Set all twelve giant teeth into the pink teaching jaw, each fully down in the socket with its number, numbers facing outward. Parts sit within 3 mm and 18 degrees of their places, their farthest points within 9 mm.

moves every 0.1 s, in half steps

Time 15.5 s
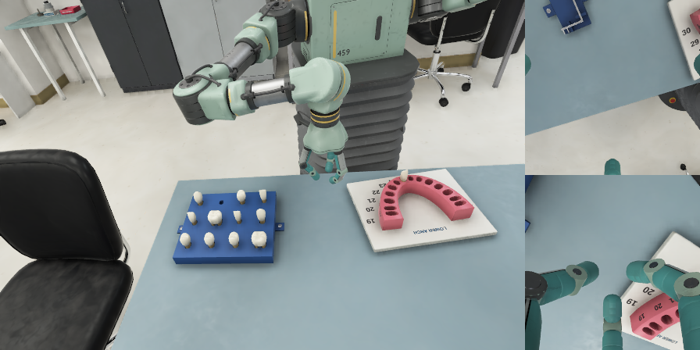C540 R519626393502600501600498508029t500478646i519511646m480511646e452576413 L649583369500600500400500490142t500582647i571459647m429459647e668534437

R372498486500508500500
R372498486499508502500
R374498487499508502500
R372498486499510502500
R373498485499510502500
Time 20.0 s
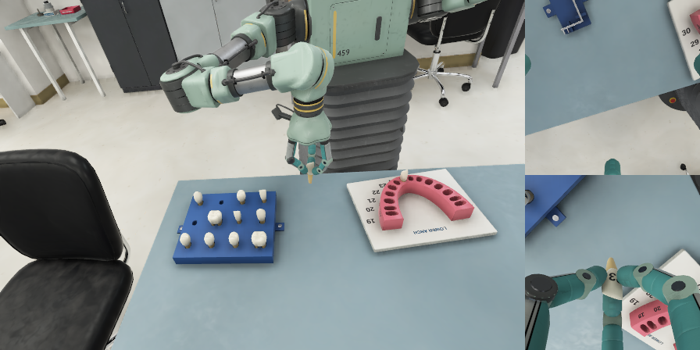C540 R516618392499600500595501530012t500486645i512506646m488507646e448570415 L649583369500600500400500490142t500582647i571459647m429459647e668534437

R630496517501480498500
R628496518501480498500
R628496518498482499500
R628498518498482499500
R626498517500482500500
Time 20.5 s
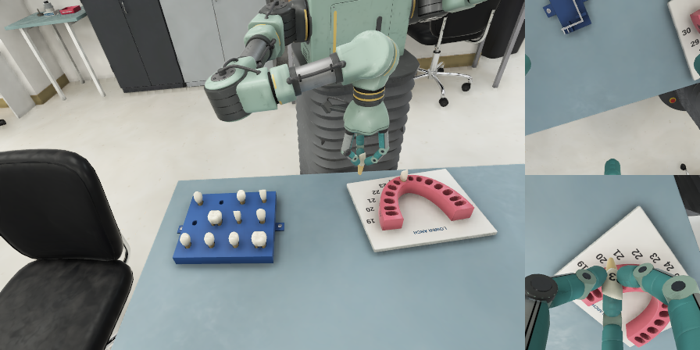C540 R546618395500600500590500544012t500486645i512506646m488507646e474571402 L649583369500600500400500490142t500582647i571459647m429459647e668534437

R618498516500482500500
R605500515501484498500
R583508511499488497500
R559514509499490497500
R532512506
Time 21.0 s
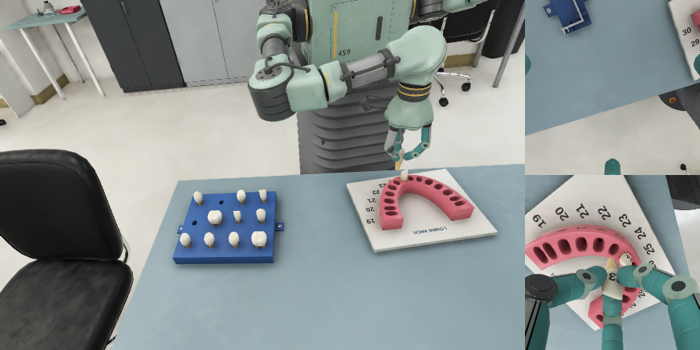C540 R566619398500600500585500553012t500486645i512506646m488507646e496571398 L650583369500600500400500490142t500582647i571459647m429459647e668534437

hold
hold
hold
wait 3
R495498502
hold
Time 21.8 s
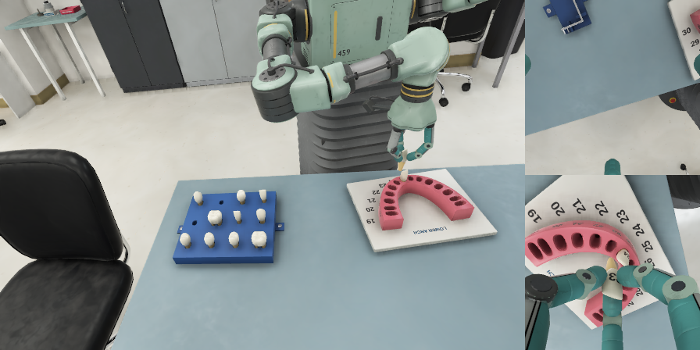C540 R568620398500600500584500554012t500486645i512506646m488507646e498572398 L649583369500600500400500490142t500582647i571459647m429459647e668534437

R495498502
hold
hold
hold
R497508501501500498500
R497518501502502496500
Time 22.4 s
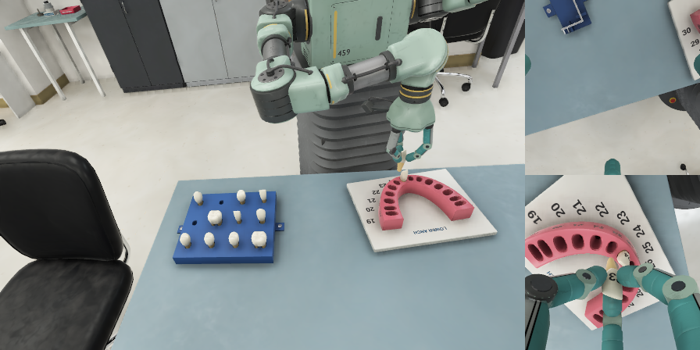C540 R567621398500600500584500554012t500486645i512506646m488507646e497572398 L649583369500600500400500490142t500582647i571459647m429459647e668534437

R497532501502502495500
R497540501
R497546501
R499546502501500498500
R499540502
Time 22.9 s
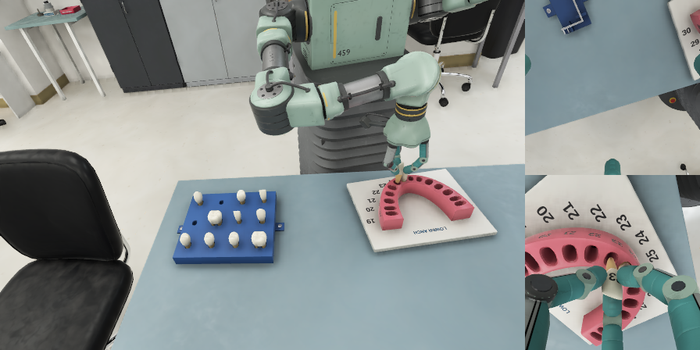C540 R567631398503600502584496553012t500486645i512506646m488507646e496580399 L649583369500600500400500490142t500582647i571459647m429459647e668534437

R497532501
R497526503
R497524503
R497526501
R497526501
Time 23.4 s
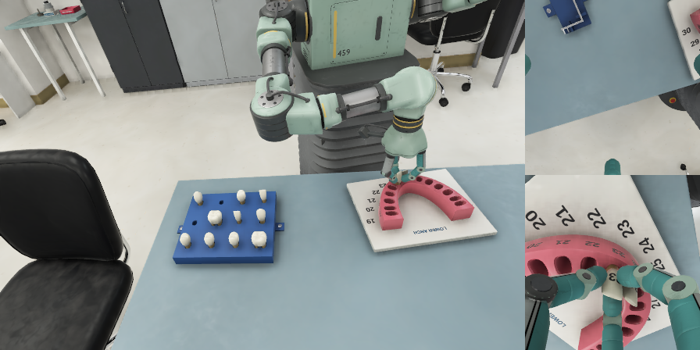C540 R567638398503600502584496553012t500486645i512506646m488507646e495585400 L649583369500600500400500490142t500582647i571459647m429459647e668534437

R499522502
R497516501
R497518501
R497516501i484490491m516490491
Ri483490490m517490490
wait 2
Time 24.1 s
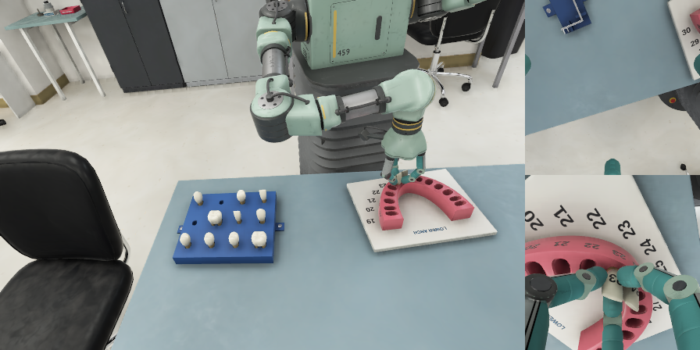C540 R567639398504600501584496553011t500486645i512506645m488507645e495586400 L649583369500600500400500490142t500582647i571459647m429459647e668534436

R497508503t500509496i487493493m513492493
R497502503t500503499i495497498m505497498
R497500503t500499500i501500500m499500500
R497498503t500498500i502501500m498501500
R497486503t500497500i502501500m498501500
R495468502t500496500i503502500m497502500
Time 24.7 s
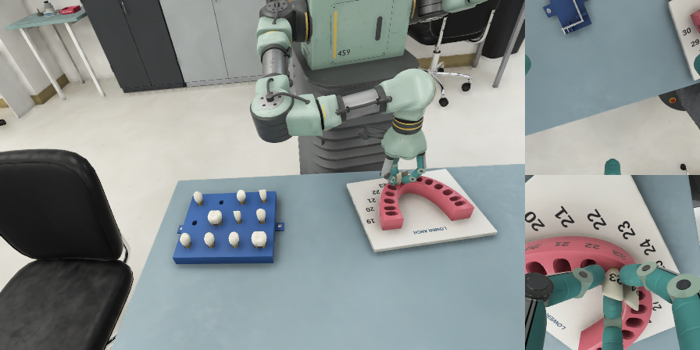C540 R567637398503600502584496553018t500483645i514508645m485509646e495585400 L649583369500600500400500490142t500582647i571459647m429459647e668534437

R481444498500504500500t500493500i507504500m493504500
R460432495500510500500t500494501i506504501m494503501
R427440487499518502500t500496501i505503501e437468503
R396460482499524502500t500498501m498501501e411484513
R378480478501528503500
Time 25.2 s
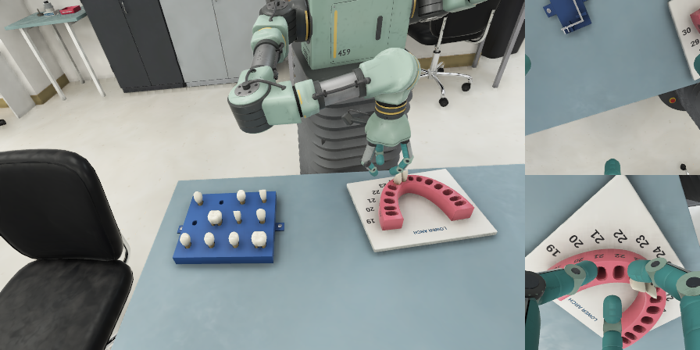C540 R553626395503600501590497543032t500476646i521512646m479512646e485578400 L649583369500600500400500490142t500582647i571459647m429459647e668534437

R372492477501528503500t500499500
R375498476501528503500t500499500
R375498476499528502500
R375498476499528502500
R375498476499526502500
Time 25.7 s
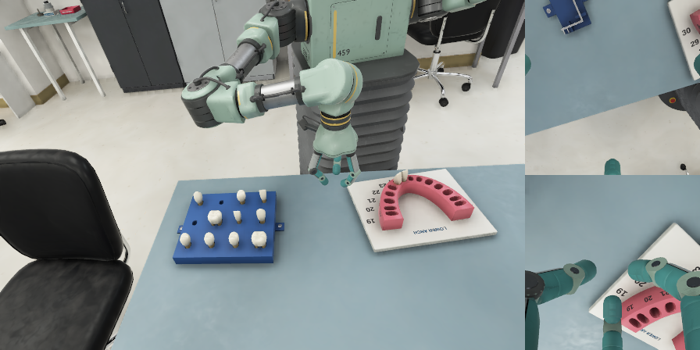C540 R524626389502600500598498522033t500475646i521512646m479512647e459577409 L649583369500600500400500490142t500582647i571459647m429459647e668534437

R375498476499526502500
R375498476499528502500
R375498476499528502500
R376500477499528502500
R378510478499528502500
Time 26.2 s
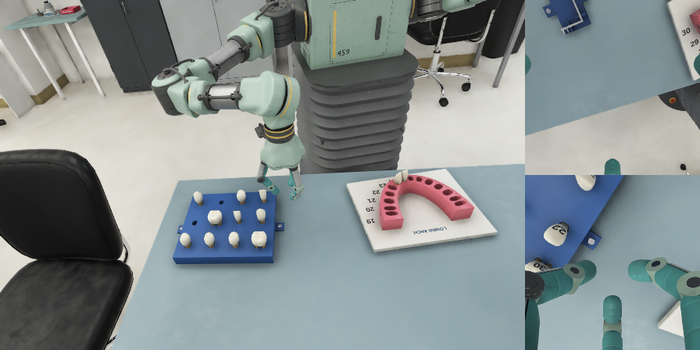C540 R498626384501600500600499502033t500475646i521512646m479512647e439575423 L649583369500600500400500490142t500582647i571459647m429459647e668534437

R386522480499526502500
R416544486499520502500
R449560492499512502500
R479564497
R494552499
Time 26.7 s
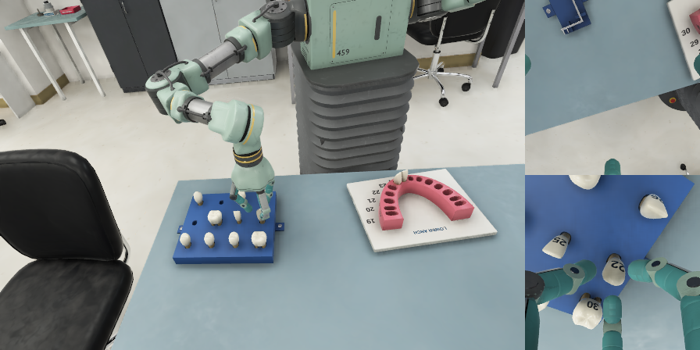C540 R480638380500600500599500488033t500475646i521512646m479512647e432579432 L649583369500600500400500490142t500582647i571459647m429459647e668534437

R502530501
R502510501500500500500
hold
hold
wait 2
R503498503
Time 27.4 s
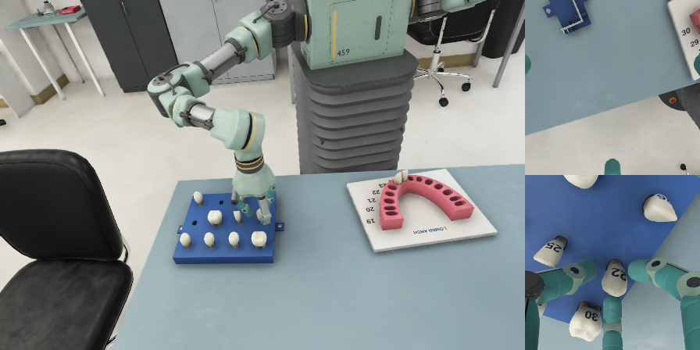C540 R480640380500600500599500488033t500475646i521512646m479512647e432581432 L649583369500600500400500490142t500582647i571459647m429459647e668534437

hold
R503496503
hold
R502496501
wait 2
R501500503t500504500i496498500m504498500
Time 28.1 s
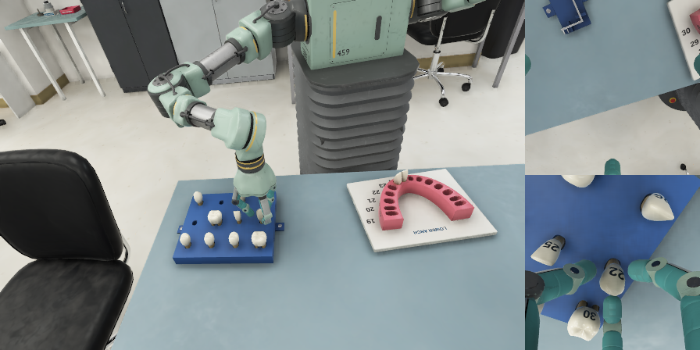C540 R481640380500600500599500488033t500475646i521512646m479512647e432581431 L649583369500600500400500490142t500582647i571459647m429459647e668534437

R501504503
Rt500505500i496498500m505497500
Rt500504500i496498500m505497500
Rt500504500i496498500m505497500
R499494502t500504500i496498500m505497500
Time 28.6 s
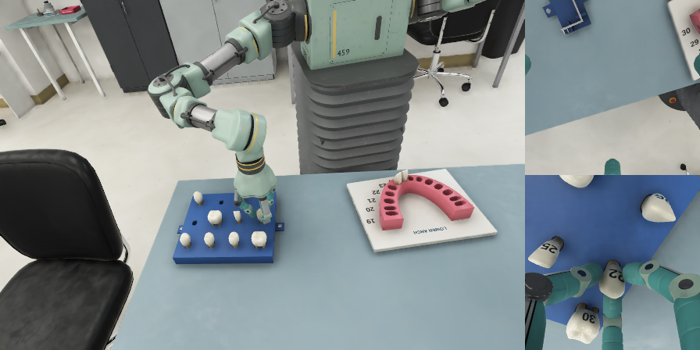C540 R481641380500600500599500488021t500481647i516509647m485509647e432582432 L649583369500600500400500490142t500582647i571459647m429459647e668534437

R499482502t500502499i497498499m504498498
R501462503t500508496i489494494m511493493
R505434502500494500500t500514493i482490489m518489488
R514410504500486500500t500516492i480489487m520489487
R538400508500476500500i481489488
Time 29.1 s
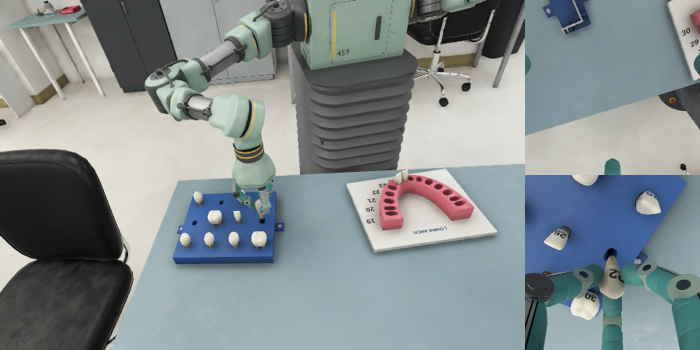C540 R482631380500600500600500492017t500483646i514508646m486508646e432577431 L649583369500600500400500490142t500582647i571459647m429459647e668534437

R569406513500466500500
R599434518500462500500t500514493m519489488
R617462522500460500500
R625484524500460500500
R629492525500460500500
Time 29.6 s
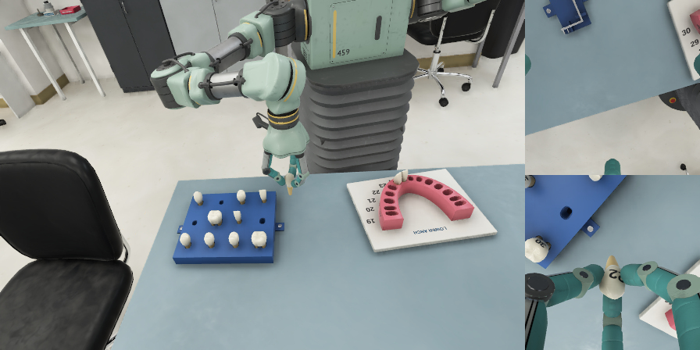C540 R503618384500600500598500520017t500483646i514508646m487508646e443570419 L649583369500600500400500490142t500582647i571459647m429459647e668534437

R630496523500460500500
R630496523500460500500
R628496523500460500500
R627496524500460500500
R627496524501460498500
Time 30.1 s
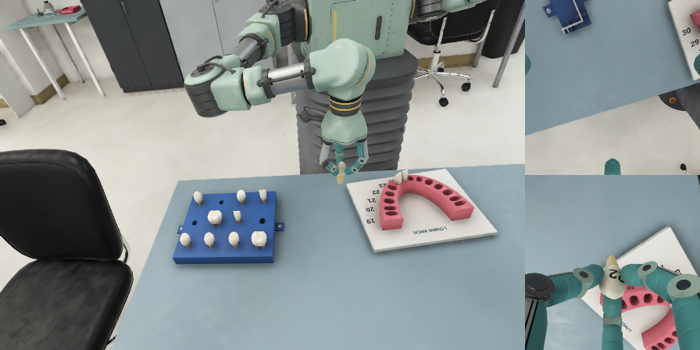C540 R533617389499600500586501550017t500483646i514508646m487508646e466569405 L649583369500600500400500490142t500582647i571459647m429459647e668534437

R625496524501460498500
R617498522501464498500
R605502521498468499500
R583508515498472499500
R560512512498478499500
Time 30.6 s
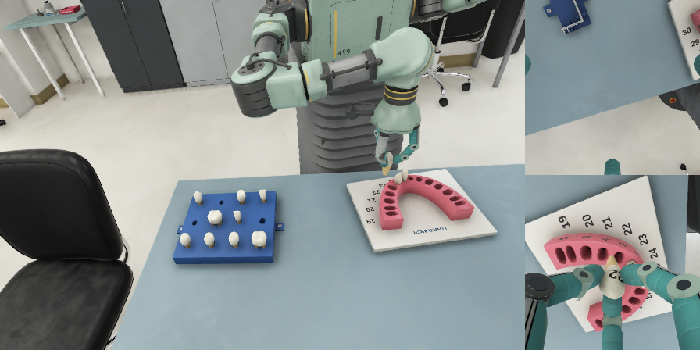C540 R559618393499600500569500572017t500483646i514508646m487508646e490568398 L649583369500600500400500490142t500582647i571459647m429459647e668534437

R532510508501488498500
hold
R499500502
hold
hold
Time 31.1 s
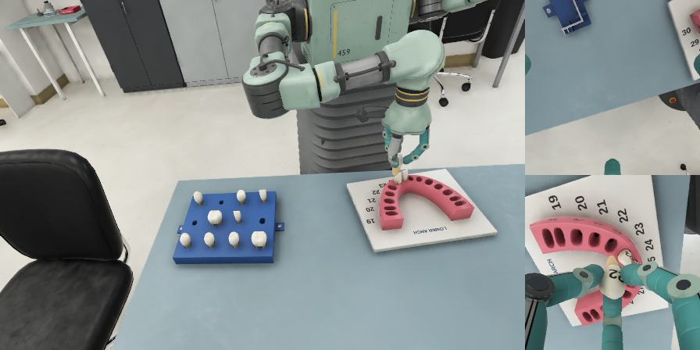C540 R563620394500600500565500576017t500483646i514508646m487508646e494569398 L649583369500600500400500490142t500582647i571459647m429459647e668534437

hold
hold
hold
R495498502
hold
hold
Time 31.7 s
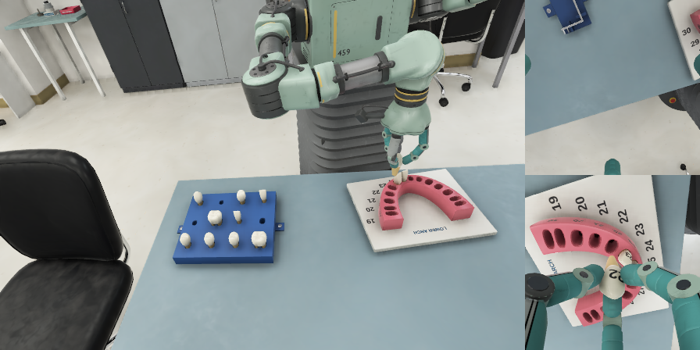C540 R563620394500600500565500576017t500483646i514508646m487508646e494569398 L649583369500600500400500490142t500582647i571459647m429459647e668534437

hold
R497506501
R497518501501500498500
R497532501502500496500
R499540502
R499544502
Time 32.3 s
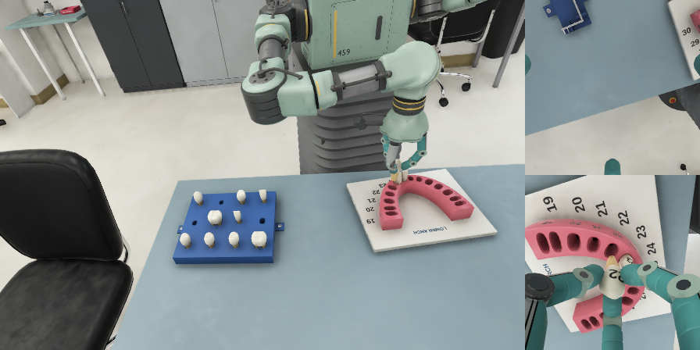C540 R563624394501600501565498576017t500483646i514508646m487508646e493573398 L649583369500600500400500490142t500582647i571459647m429459647e668534437

R499546502
R499540502
R497534503
R497526503
R497524501
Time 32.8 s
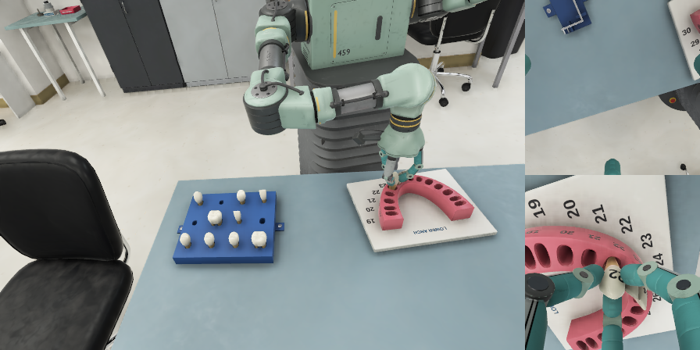C540 R563634394502600501565498576017t500483646i514508646m487508646e492580399 L649583369500600500400500490142t500582647i571459647m429459647e668534437

R499524502
R497526501
R497524503
R497518501
R497516503
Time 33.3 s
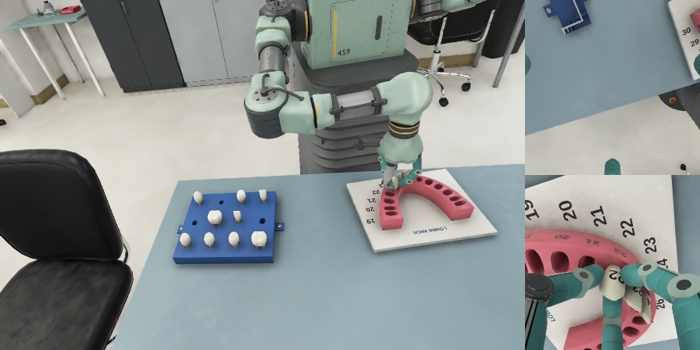C540 R563638394502600501565498576016t500484646i514508645m487508646e492582400 L649583369500600500400500490142t500582647i571459647m429459647e668534437

R497516501500500500500
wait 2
R497508503t500511495i486492493m514492492
R497500503t500504499i495497498m505497498
R497500503t500499500i501500500m499500500
R497498503t500498500i502501500m499501500
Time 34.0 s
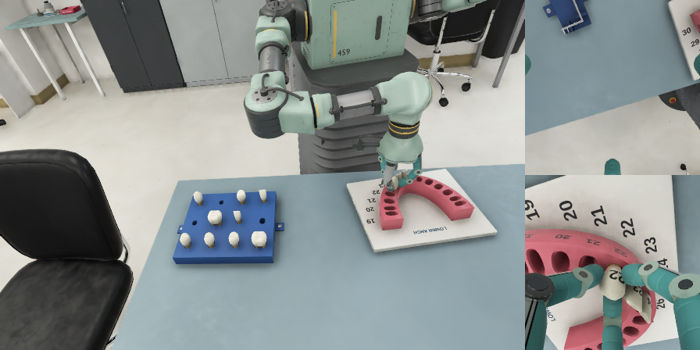C540 R563638393502600501565498576019t500483646i515509645m486508646e492582400 L649583369500600500400500490142t500582647i571459647m429459647e668534437

R497484503t500497500i502501500m498501500
R495466502t500496500i503502500m497502500
R477442496500506500500t500494500i505503500m493504500
R455432493500512500500i504502501m494503500
R420442482500520500500e426472508
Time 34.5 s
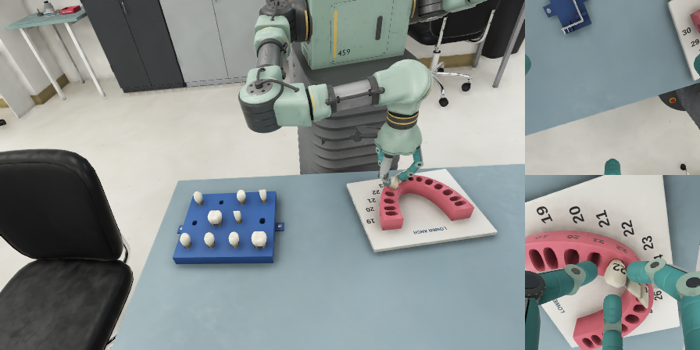C540 R560630393502600501567498574032t500476646i520512646m479512646e489577399 L650583369500600500400500490142t500582647i571459647m429459647e668534437

R392464476500526500500t500499501i502501501e404486518
R375482470500530500500e391496528
R369494469502532501500e392500535
R371498470502532501500
R371498470501532503500
